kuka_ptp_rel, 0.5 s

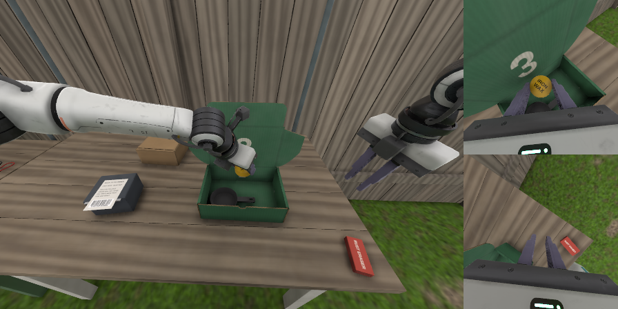R joints 121 68 -107 113 -82 89 -70, 440 -326 162, 18 0 -98, -90 -41 -16, 26. L joints 108 21 -107 104 -107 55 -120, 531 -30 121, 48 -31 -82, -54 -84 0, 56. Torso joints 292. Base. Camera 156 2 473, 78 1 -62, 2 -100 0

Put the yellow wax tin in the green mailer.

R: PTP_REL {A1 0.01, A2 -0.07, A3 0.01, A4 0.01, A5 0.01, A6 0.02, A7 0.07}
L: PTP_REL {A1 -4.28, A2 -0.42, A3 -2.58, A4 0.11, A5 -6.81, A6 -2.39, A7 3.55}
L: GRIP(39.1)
